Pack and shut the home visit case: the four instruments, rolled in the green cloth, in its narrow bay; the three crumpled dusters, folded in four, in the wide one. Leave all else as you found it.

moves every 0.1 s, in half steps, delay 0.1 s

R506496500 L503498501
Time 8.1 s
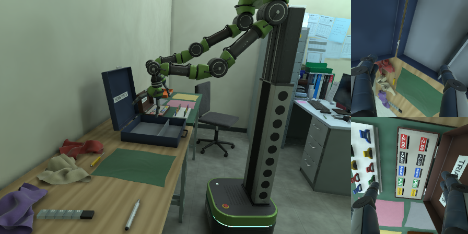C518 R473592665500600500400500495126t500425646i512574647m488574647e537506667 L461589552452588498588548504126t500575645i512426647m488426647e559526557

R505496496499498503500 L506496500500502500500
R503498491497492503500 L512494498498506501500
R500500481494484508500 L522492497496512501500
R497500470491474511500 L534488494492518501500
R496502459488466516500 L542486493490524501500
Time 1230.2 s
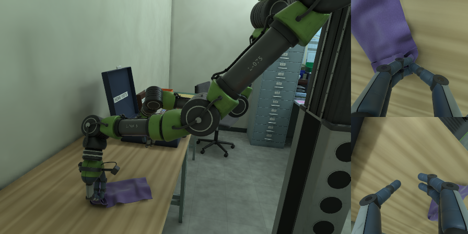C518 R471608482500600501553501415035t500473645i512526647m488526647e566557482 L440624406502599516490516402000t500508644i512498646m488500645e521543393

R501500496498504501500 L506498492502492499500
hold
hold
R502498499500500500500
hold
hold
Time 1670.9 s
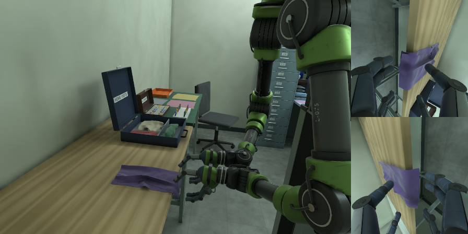C518 R519630457419558505558581491066t500458646i512541647m488541647e611571519 L514630429422559521442419510065t500542645i512459647m488460646e583571340

R509528495501496531500 L511530503507502529500
R507528496503496530500 L511530503507504529500
R507528496503496530500 L511530503507504529500
R507526496502498527500 L511528501507504527500
R507522496502498525500 L511526501505502523500
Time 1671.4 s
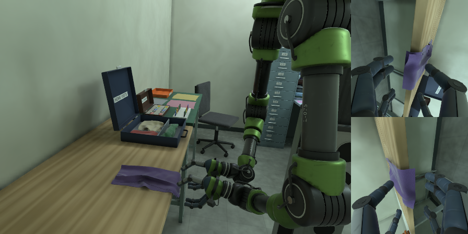C518 R520636456408539503539592494066t500458646i512541647m488541647e605574514 L516636429412540525460408506065t500542645i512459647m488460646e578574347

R505516496502498518500 L507520502504502518500
R503510497502498512500 L504512501502500512500
R504506499 L502506499
R502502499501500502500 L502502499501500504500
hold
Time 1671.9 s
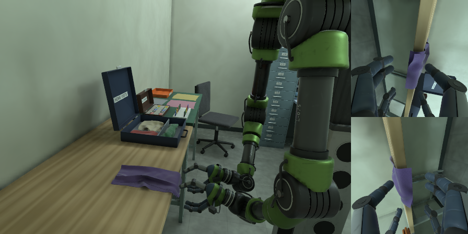C518 R521638456404529503529596496066t500458646i512541647m488541647e601576508 L517639429408530527470405504065t500542645i512459647m488460646e576576355

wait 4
R500500500
R500502500
hold
hold
hold
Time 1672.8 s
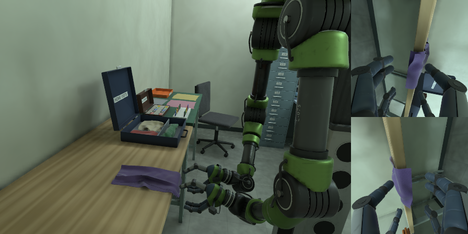C518 R520638456404529503529596496066t500458646i512541647m488541647e601576508 L517639429408529527471404504065t500542645i512459647m488460646e576576355

R500498500
R498498501 L498498501
R494496502 L494496502
R492496501 L490496503
R490494501 L489494504
R488494502 L487494504
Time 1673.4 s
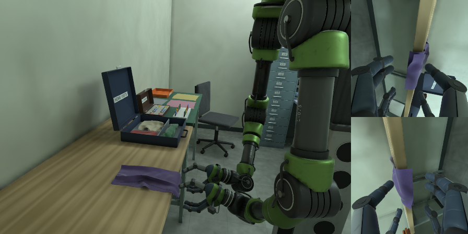C518 R519638456404529503529596496066t500458646i512541647m488541647e602576508 L516638429408529527471404504065t500542645i512459647m488460646e577576355

R488494502 L487494504
R488494502 L487494504
R488494502 L487494504
R488494502 L486494502
R488494502 L488494502
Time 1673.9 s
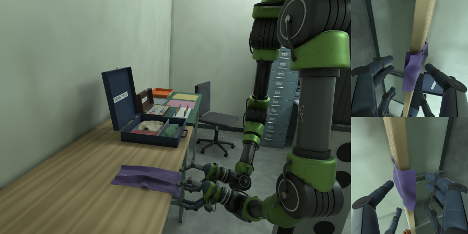C518 R517637456404529503529595496066t500458646i512541647m488541647e603576507 L513637430408529527471404504065t500542645i512459647m488460646e578576355

R488494502 L488494502
R488494502 L487494504
R486496502 L487496504
R486498502 L486496502
R486498502 L486498502
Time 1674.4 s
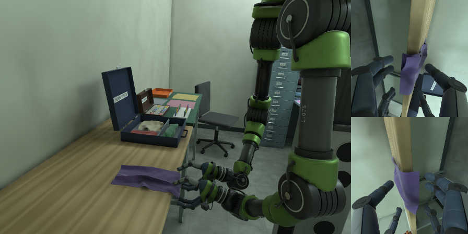C518 R514636457404530503529595496066t500458646i512541647m488541647e605576506 L510636431408529527471404504065t500542645i512459647m488460646e580576356

R486498502 L486498502
R486498502 L486498502
R486498502 L486498502
R486498502 L486498502
R486498502 L486498502
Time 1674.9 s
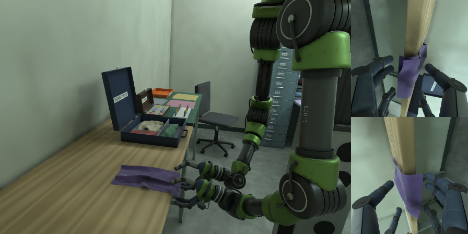C518 R511636457404529503529596496066t500458646i512541647m488541647e606576505 L507636431408529527471404504065t500542645i512459647m488460646e581576357

R486498502 L486498502
R488496502 L488498502
R490496501 L490496501
R494494500 L494494500
R496492501 L496492501
